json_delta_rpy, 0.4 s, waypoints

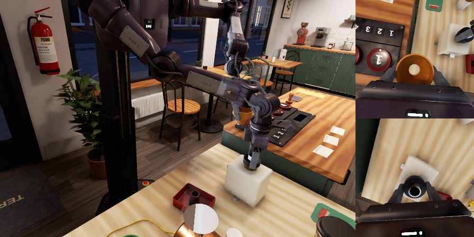R 626 -86 151, 0 0 -100, 29 -96 0, 57. L 526 130 219, 38 -8 -92, -19 -98 0, 84. Base. Camera 680 -749 595, -43 79 -44, 86 50 5

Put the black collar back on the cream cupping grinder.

{"right": {"position": {"x": 0.6, "y": 1.0, "z": 0.2}, "rotation": {"roll": 0.0, "pitch": 0.1, "yaw": 6.2}, "grip": 0.66}, "left": {"position": {"x": -0.2, "y": 0.9, "z": -0.1}, "grip": 0.71}, "base": {"forward": 0.1, "left": 0.0, "turn_left": 0.0}}
